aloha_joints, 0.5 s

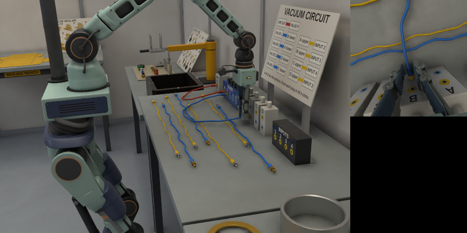R joints 4 50 2 86 -3 44 0, 592 -27 42, -1 0 -100, 1 100 0, 23. Torso joints 392. Base. Camera 92 -1393 564, 16 93 -34, 98 -19 -5
[0.074, 0.876, 0.042, 1.501, -0.050, 0.775, -0.007, 0.16, 0.392, 0.000, 0.000, 0.000]

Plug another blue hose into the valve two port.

[0.087, 0.740, 0.103, 1.576, -0.100, 0.838, -0.174, 0.16, 0.392, 0.000, 0.000, 0.000]
